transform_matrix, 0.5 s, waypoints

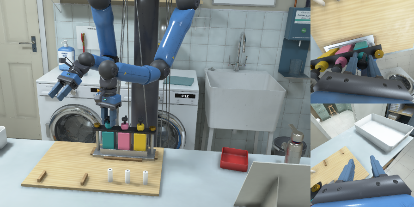R 413 -338 231, 69 -44 -57, -53 -85 0, 48. L 495 -88 159, 0 -1 -100, -41 -91 0, 30. Base. Camera 1687 179 698, -93 -6 -35, -8 100 3
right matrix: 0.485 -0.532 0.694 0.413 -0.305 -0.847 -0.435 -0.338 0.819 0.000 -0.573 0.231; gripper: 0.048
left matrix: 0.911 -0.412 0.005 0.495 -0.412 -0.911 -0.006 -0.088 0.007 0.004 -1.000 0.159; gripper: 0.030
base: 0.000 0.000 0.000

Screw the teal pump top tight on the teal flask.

right matrix: 0.485 -0.532 0.694 0.412 -0.305 -0.847 -0.435 -0.338 0.819 -0.001 -0.573 0.231
left matrix: 0.912 -0.410 0.005 0.495 -0.410 -0.912 -0.006 -0.088 0.006 0.003 -1.000 0.158; gripper: 0.056
